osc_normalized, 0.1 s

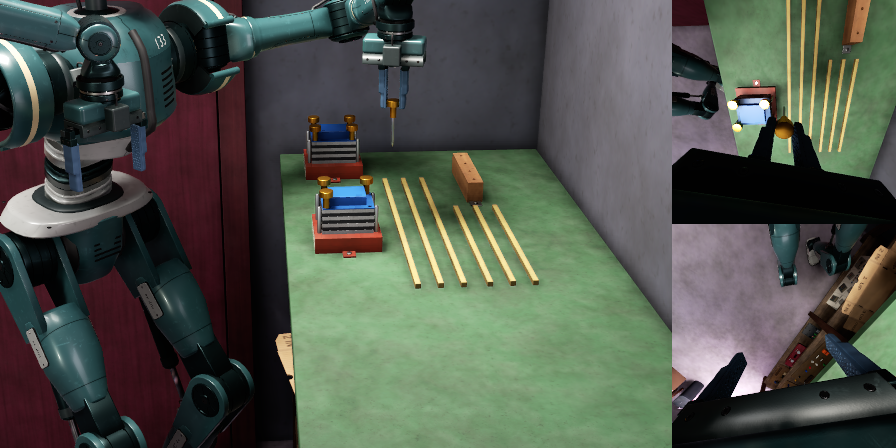R 291 -198 1052, 0 0 -100, 0 100 0, 110. L 399 376 1059, 0 1 -100, 86 50 0, 23. Base. Camera 1562 -1133 1623, -60 70 -39, 76 65 0

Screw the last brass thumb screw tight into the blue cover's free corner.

[0.000, 0.000, 0.000, 0.000, 0.000, 0.000, -1.00, 0.026, -0.126, -0.073, 0.006, 0.002, -0.050, 0.79, 0.000, 0.000, 0.000]
